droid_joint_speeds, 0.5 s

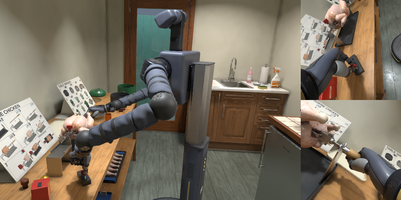R joints 49 12 -83 72 -29 -19 93, 606 131 76, 39 45 -80, 66 47 59, 0, tips 43 77 90, 19 38 69, 5 36 68, -10 34 62, -21 32 59. L joints 107 129 -133 101 113 -46 -76, 220 537 61, 1 0 -100, -86 52 -1, 0, tips 15 -39 124, 16 -55 125, 6 -44 65, -10 -41 57, -21 -41 52. Torso joints 821. Base. Camera -395 1115 613, 45 -85 -27, -88 -48 4

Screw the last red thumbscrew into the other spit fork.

[0.00, 0.00, -0.01, 0.00, -0.01, 0.00, 0.02, 1.00, 0.000, 0.000, 0.000, 0.000, 0.000, 0.000, 0.000, 0.000, 0.000, 0.000, 0.000, 0.000, 0.000, 0.000, 0.000, -0.37, 0.11, 0.76, 0.36, 0.03, -0.32, 0.40, 1.00, 0.000, 0.000, 0.000, 0.000, 0.000, 0.000, 0.000, -0.002, -0.001, -0.001, -0.002, -0.002, -0.001, -0.002, -0.002, 0.001, 0.000, 0.000, 0.000]
